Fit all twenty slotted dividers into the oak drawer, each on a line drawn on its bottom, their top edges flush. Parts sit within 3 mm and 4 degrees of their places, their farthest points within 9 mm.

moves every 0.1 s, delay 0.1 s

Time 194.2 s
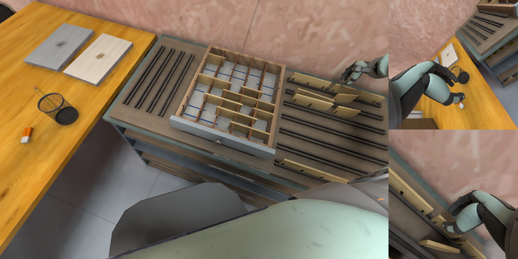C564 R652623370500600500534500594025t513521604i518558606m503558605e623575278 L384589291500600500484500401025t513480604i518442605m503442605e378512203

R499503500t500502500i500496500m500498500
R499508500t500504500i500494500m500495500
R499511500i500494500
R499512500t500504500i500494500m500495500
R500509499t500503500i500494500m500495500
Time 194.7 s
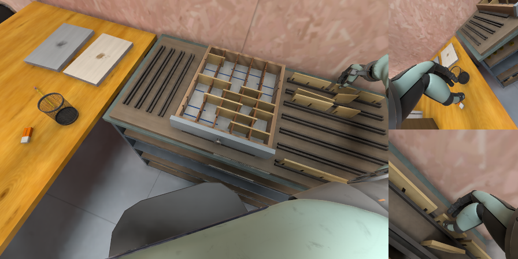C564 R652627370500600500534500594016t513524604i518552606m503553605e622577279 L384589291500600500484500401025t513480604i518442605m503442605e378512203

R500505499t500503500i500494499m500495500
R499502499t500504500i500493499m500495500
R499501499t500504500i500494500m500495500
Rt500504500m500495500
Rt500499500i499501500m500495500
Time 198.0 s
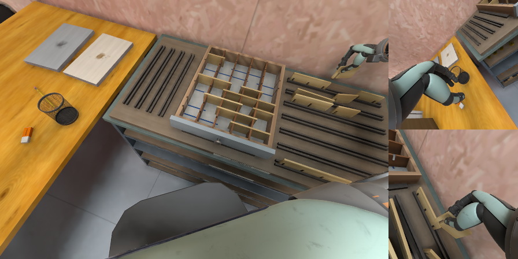C563 R631606369500600500482500598001t512531604i520544606m504545606e626571276 L384589291500600500484500401025t513480604i518442605m503442605e378512203

R451499497499466501500e492507513
R450499497500466502500e490507516
R450500497500466502500e488507518
R451500497500466502500e487506522
R451500497499466501500e485505524
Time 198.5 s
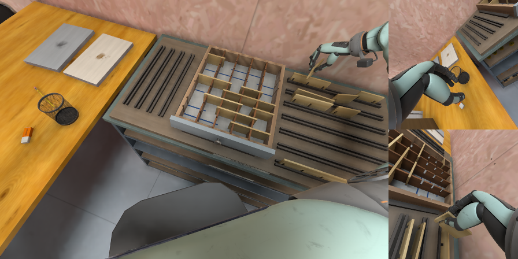C563 R605606368499600499427500568001t512531604i520544606m504545606e621575284 L384589291500600500484500401025t513480604i518442605m503442605e378512203

R450500497499466501500
R450499497500466502500
R451500497500466502500
R451500497500466502500
R451499497500467502500
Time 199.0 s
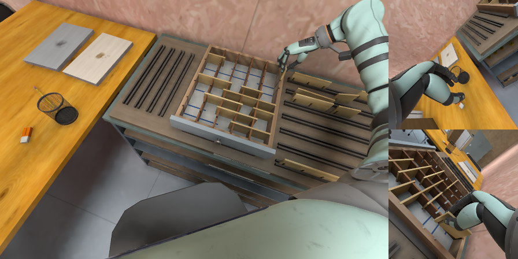C564 R578606366499600498401499511001t512531604i520544606m504545606e610575299 L384589291500600500484500401025t513480604i518442605m503442605e378511203

R451499497500467501500
R451499497500467501500
R452499496500467502500
R452500496500467502500
R452500497501467502500
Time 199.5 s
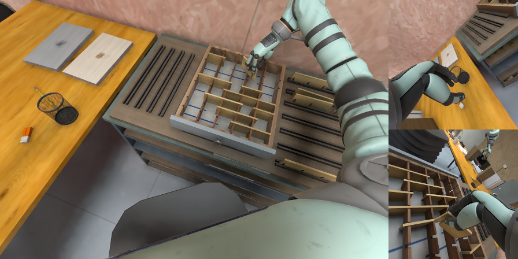C564 R551607365498600497414496449001t512531604i520544606m504545606e591573314 L384589291500600500484500401025t513480604i518442605m503442605e378511203

R452501497501467502500
R455502496500469501500
R459503497501472501500e455483518
R467505497501477501500e461484513
R476506497501483501500e467490509
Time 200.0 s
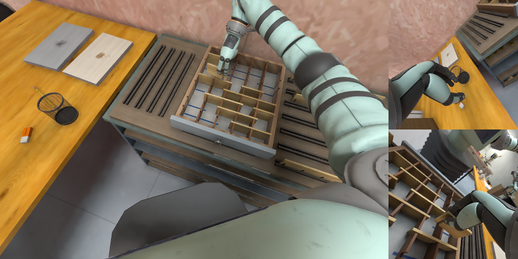C564 R527609363498600496457495410001t512531604i520544606m504545606e568566325 L384589291500600500484500401025t513480604i518442605m503442605e379511203

R486507498500490501500
R494507499500496501500
R500504499
hold
R501499499501500500500
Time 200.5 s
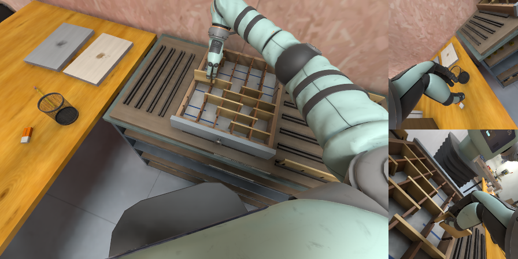C564 R521613363497600495469495405001t512531604i520544606m504545606e561566325 L384589291501600500484500401025t513480604i518442605m503442605e379511203

hold
hold
hold
hold
R503498499 L501498499
hold
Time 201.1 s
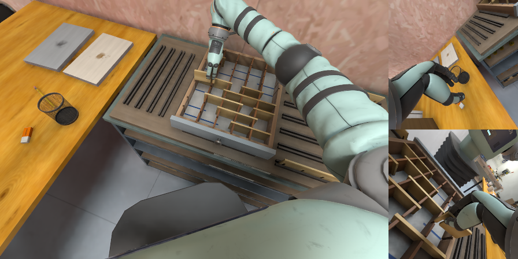C564 R521613363497600496469495405001t512531604i520544606m504545606e561566325 L384589291501600500484500401025t513480604i518442605m503442605e379511203

R502498498
hold
hold
hold
R501501499497503501500
R502503499495506503500
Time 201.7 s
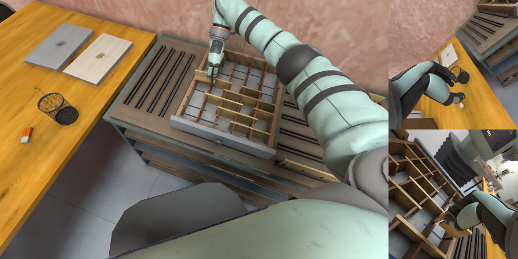C564 R521613363497600496469495405001t512531604i520544606m504545606e561566325 L384589291501600500484500401025t513480604i518442605m503442605e378511203

R502504499495507503500
R502503499496505502500
R502501499498503501500
R501500498499502501500
R501501498
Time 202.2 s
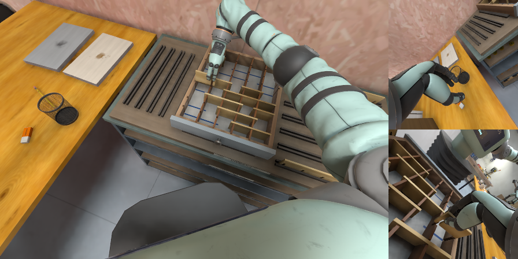C564 R522615363493599489460487409001t512531604i520544606m504545606e561567325 L384589291501600500484500401025t513480604i518442605m503442605e378511203

R501502499
R500502499
R500502499
hold
hold
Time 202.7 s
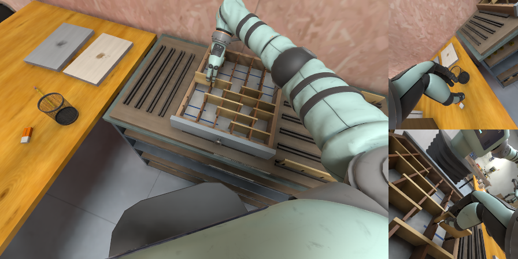C564 R521617363492599488460486409001t512531604i520544606m504545606e559568325 L384589291501600500484500401025t513480604i518442605m503442605e379511203

hold
R501501499
R501503499
R501507498
R501510498
R501511499
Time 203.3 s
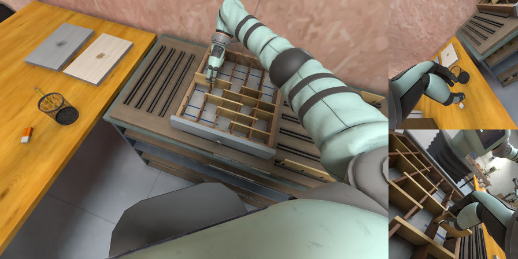C564 R521619363492599488460486409001t512531604i520544606m504546606e558569325 L384589291501600500484500401025t513480604i518442605m503442605e379511203

R501511499
R501508498
R501505498
hold
hold
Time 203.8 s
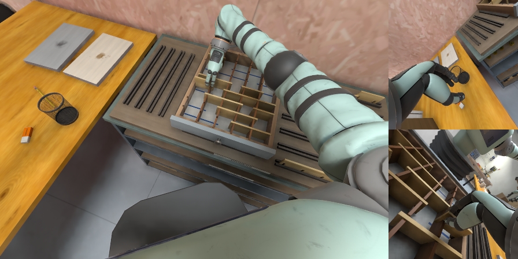C564 R521623363492599488460486409001t512532603i520544606m504546606e555570325 L384589291501600500484500401025t513480604i518442605m503442605e378512203

Rt502512496i498492497m500495498
R501500499t501504499i499497499m500498499
R501499499t500499500i500501500m500501500
R501497498t500499500i500501500m500501500
R501491498t500498500i500502500m500502500
R501485498t500498500i500502500m500502500
R501484499501500499500t500494500i500508499m500507499
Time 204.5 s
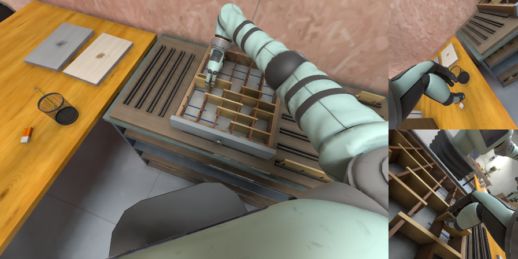C564 R521621363492599488460486409006t512529604i520547606m504548606e558569324 L384589291501600500484500401025t513480604i518442605m503442605e379511203

R501488500503499498500i499508499
R500493501505498498500t500497500i498506499
R501496503507497497500
R501498504509496496500t501500501
R500499504509496495500
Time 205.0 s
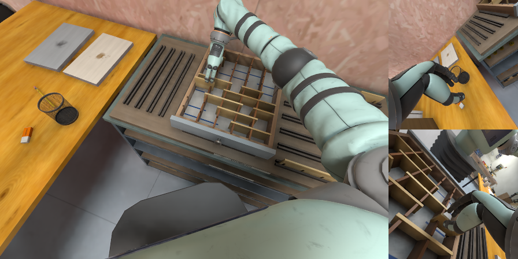C564 R521617365497600497463496407018t512524604i518554605m504555605e561568325 L384589291501600500484500401025t513480604i518442605m503442605e379511203

R500501502506497496500
R500503500503499498500m499499500
R501506500
R502508499
R502511499i499500501
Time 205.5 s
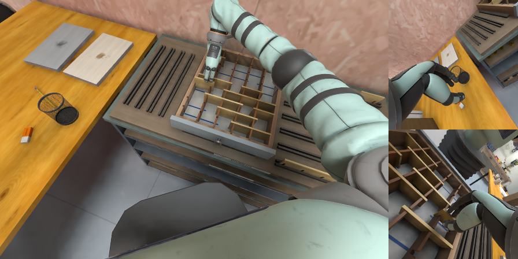C563 R521618367502600505466506406017t513524605i518554605m503554605e560569325 L384589291501600500484500401025t513480604i518442605m503442605e379511203

R502511500
R501510500
R501508499i500502501
R501505499i500502500
R501503499
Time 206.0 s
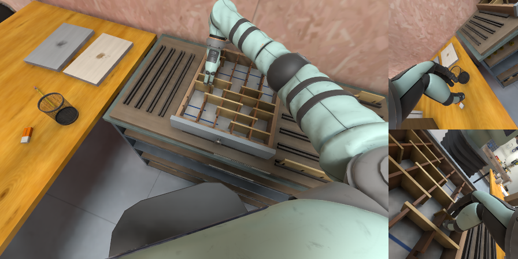C564 R521623367502600505466505406017t513524605i517553605m503554605e558571324 L384589291501600500484500401025t513480604i518442605m503442605e378511203

hold
Ri500503501m501501500
hold
Ri500504501
R501501499t500498500i500506501m500504501
R502495499t500497500i500509501m500506501
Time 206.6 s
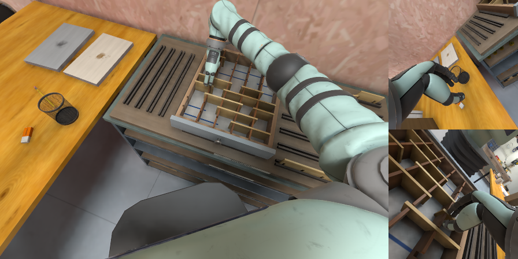C563 R521624367502600505466505406018t513524605i518553605m504554605e558571324 L384589291501600500484500401025t513480604i518442605m503442605e378512203

R503487499501501501500i500509501m500506501
R512477497501507501500i500503500m500502500
R523472494500515501500i500498500
R536476491499524502500
R545484490499530502500m500499500
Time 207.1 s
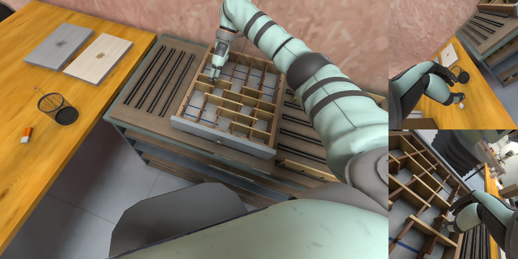C564 R528614365502600506451506413026t513522605i518560606m504559606e570570323 L384589291501600500484500401025t513480604i518442605m503442605e379511203

R549490490499533502500
R550494490500534503500
R549497490500534503500
R548498490499534502500
R548498490499534502500
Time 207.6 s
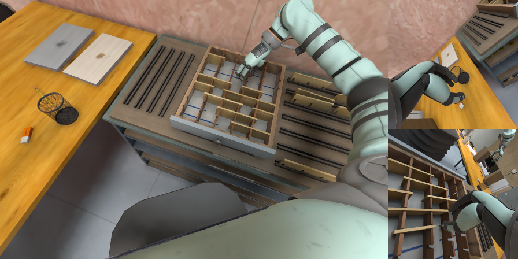C564 R553611360501600505409503459025t513521605i518558606m504558606e602571308 L384589291501600500484500401025t513480604i518442605m503442605e378511203

R548499490499533502500
R548499490499533501500e533493458
R548499490500534501500
R548500490500534501500
R548500490499533501500
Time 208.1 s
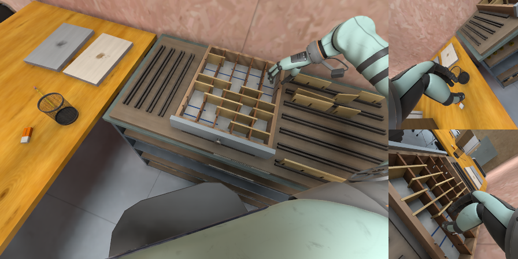C564 R583610355501600503404500529025t513521605i518558606m504558606e626566280 L384589291501600500484500401025t513480604i518442605m503442605e378512203

R548499489499533501500
R548499489500534501500
R548500490500534500500
R548500490499534500500
R548500489499534501500
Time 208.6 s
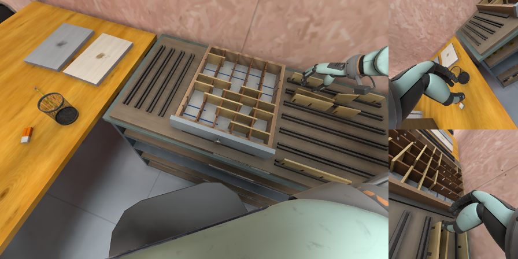C564 R607610351500600502436498577025t513521605i518558606m504558606e632559264 L384589291501600500484500401025t513480604i518442605m503442605e378512203

R548501489499534500500
R548503489499534500500
R548505490499533500500e502493485
R545510490499531500500e501497490
R540514491499529499500e500499494
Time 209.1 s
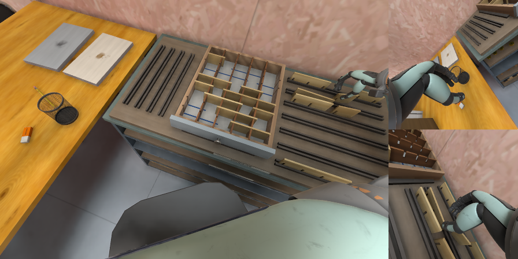C564 R635612345499600501500499600025t513521605i518558606m504558606e635552251 L384589291500600500484500401025t513480604i518442605m503442605e378511203

R531518492499522499500
R521520494500515500500
R511517497500508500500
R504511498500503499500
R501505498
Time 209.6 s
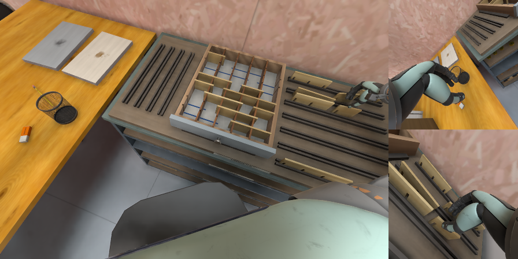C564 R645621343499600501525499597025t513521605i518558606m504558606e635554250 L384588291500600500484500401025t513480604i518442605m503442605e378511203

hold
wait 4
R499498499
R498498499
hold
hold
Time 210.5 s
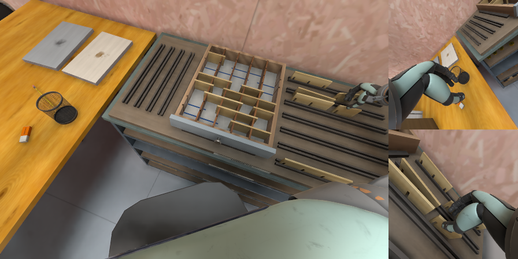C564 R645622343500600501525499597025t513521605i518558606m504558606e635555250 L384588291500600500484500401025t513480604i518442605m503442605e378511203

hold
R500502499t500506500i500493500m500494500
R500507499
R499510499500501500500t500506500i500493500m500494500
R500511499t500506499i500493499m500494499
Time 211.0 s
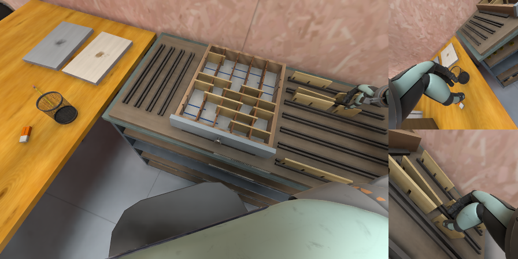C564 R645625343500600501525499597013t513527605i518552606m504553606e634557251 L384588291500600500484500401025t513480604i518442605m503442605e378511203

R500509499t500506500i500493500m500494500
R500506499t500505500i500494500m500494500
Rt500504500i500494500m500495500
R500500499t500502499i500497499m500498499
Rt501509497i500493497m500498498
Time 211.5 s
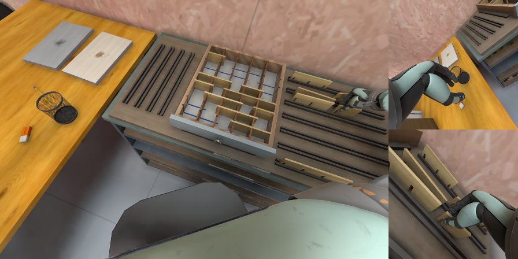C564 R645628343500600501526499597003t513530605i518546606m504546606e634559251 L384588291500600500484500401025t513480604i518442605m503442605e378511203

Rt502517493i499490495m500496497
R500499499t502521491i499487494m500494497
hold
Rt502519492
hold
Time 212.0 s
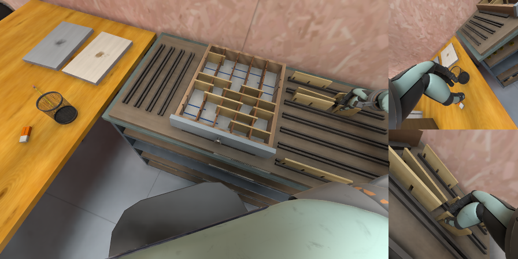C564 R645629343500600501526499597001t513532604i520544605m504546605e634560251 L384588291500600500484500401025t513480604i518442605m503442605e378511203

Rt503519492
Ri496490496
hold
Ri497490496
hold
hold
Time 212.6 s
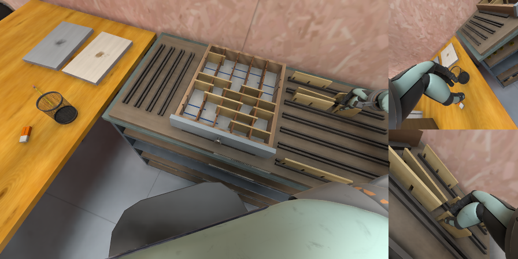C564 R645629343500600501526499597001t513533604i518546606m504546605e634560251 L384588291500600500484500401025t513480604i518442605m503442605e378511203

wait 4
R500493499500499500500
R500485499
R500473499500499500500
R499464498500499500500
R495461499500497500500
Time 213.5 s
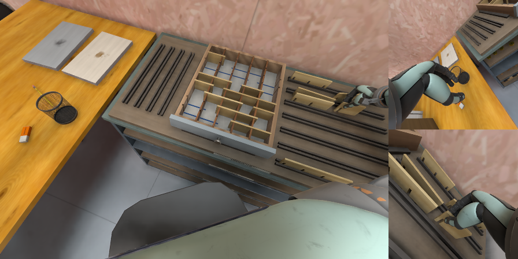C564 R645621343500600500524500597001t513533604i518546606m504546605e635553250 L384588291500600500484500401025t513480604i518442605m503442605e378511203

R490463499500493500500
R476470499500484500500
R463479499500475501500
R454487500499469501500
R450492500499466501500
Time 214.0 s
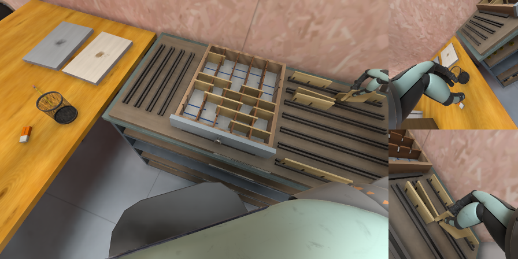C564 R635606343500600500501500600001t513533604i518546606m504546605e635548248 L384588291500600500484500401025t513480604i518442605m503442605e378511203

R448495500500465501500
R447498500500465501500
R448499500500465501500
R448500499500465501500
R448500499500465502500
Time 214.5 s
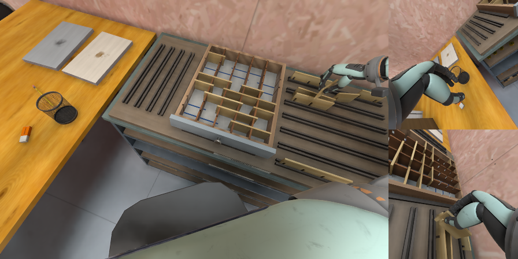C564 R607604343500600499440501580001t513533604i518546606m504546605e635552255 L384588291500600500484500401025t513480604i518442605m503442605e378511203

R448499500499465502500
R448500500499465501500
R448500500500465501500
R448499500500465502500
R448499500500465502500
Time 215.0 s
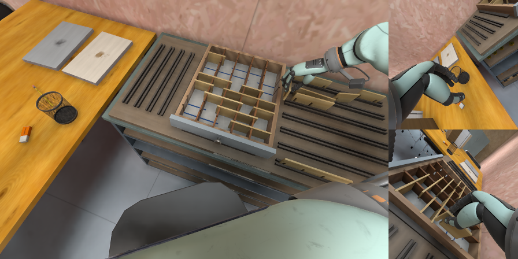C564 R576605343499600498402500520001t513533604i518546606m504546605e628556279 L384588290500600500484500401025t513480604i518442605m503442605e378511203

R448500500500465502500
R448500500500465502500
R448499499501466502500
R448499499501466502500
R448500499500466502500
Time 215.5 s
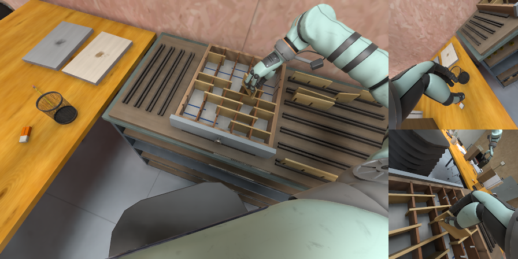C564 R547606343498600497411497455001t513533604i518546606m504546605e609568303 L384588290500600500484500401025t513480604i518442605m503442605e379510203

R449500500500466502500
R451502500501467502500
R455504499501470501500
R463505499501475501500
R472506499501481501500
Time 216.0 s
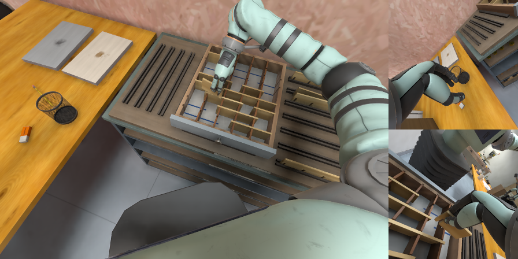C564 R523608343498600495449495414001t513533604i518546606m504546605e586570318 L384588290500600500484500401025t513480604i518442605m503442605e379510202

R484508499501489501500
R494508499501495501500
R499504499
hold
hold
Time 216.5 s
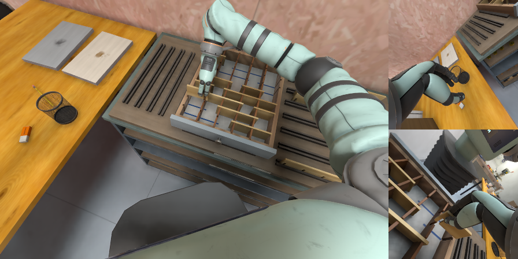C564 R514612343497600496468495405001t513533604i518546606m504546605e575571321 L384588290500600500484500401025t513480604i518442605m503442605e379510202

hold
hold
hold
R502499500
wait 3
R501501499498501500500
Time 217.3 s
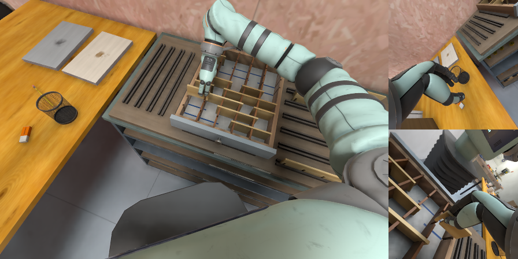C564 R514612343497600496468495405001t513533604i518546606m504546605e575571321 L384588290501600500484500401025t513480604i518442605m503442605e379510202

R501504500496501500500
R501504500497501500500
R501502500498501500500
R502502500
R501502499
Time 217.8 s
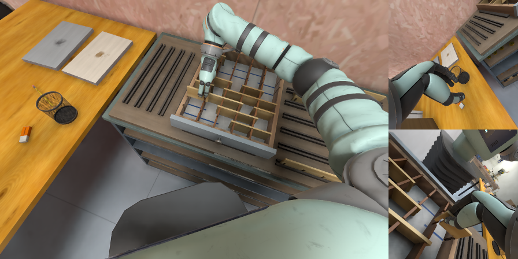C564 R514614343497600491466491406001t513533604i518546606m504546605e574572321 L384588290501600500484500401025t513480604i518442605m503442605e379510202

R500502499
R500502500
R500501500
hold
R501499499
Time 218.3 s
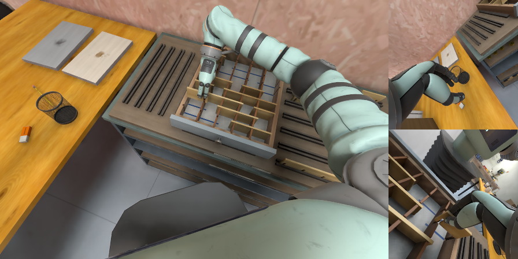C564 R514616343497600491466491406001t513533604i518546606m504546605e573573321 L384588290501600500484500401025t513480604i518442605m503442605e379510202

hold
hold
R501501499
R501504499
R501507499e494505496
R501510499e494507495
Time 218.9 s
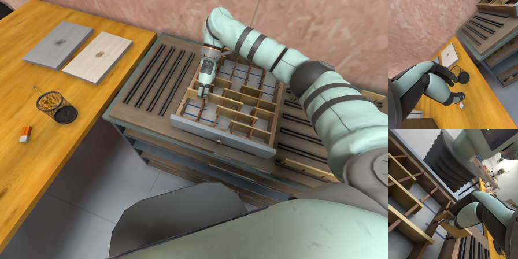C564 R514617344497600491466491406001t513533604i518546606m504546605e573574321 L384588290501600500484500401025t513480604i518442605m503442605e379511203

R502511499
R501512499
R501509500
R501507500
R501502499
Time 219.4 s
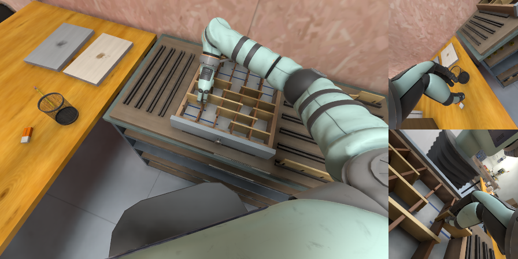C564 R514623344497600491466490407001t513533604i518546606m504547605e571578320 L384589291501600500484500401025t513480604i518442605m503442605e378512203

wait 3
Rt502509497i499494498m500497499
R501499499t500499500i500499500m500499500
Ri500501500m500501500
R501498499t500499500i500502500m500502500
R501492499t500499500i500502500m500503500
R501485499t500498500i500503500m500503500
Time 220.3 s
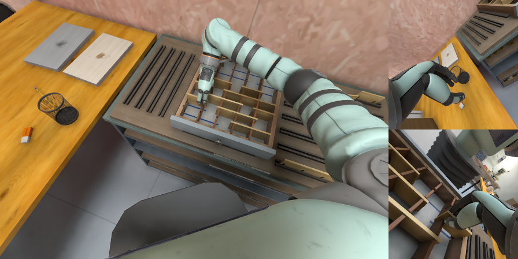C564 R514623344497600491466491406005t513531604i518548606m504548606e571578320 L384589291501600500484500401025t513480604i518442605m503442605e378511203

R501484500501500499500t500493500i500507500m500505500
R501488501503500499500t500494500i500506499
R501493502504500499500t500496500
R501496503505500499500i500501499
R501498504507500498500
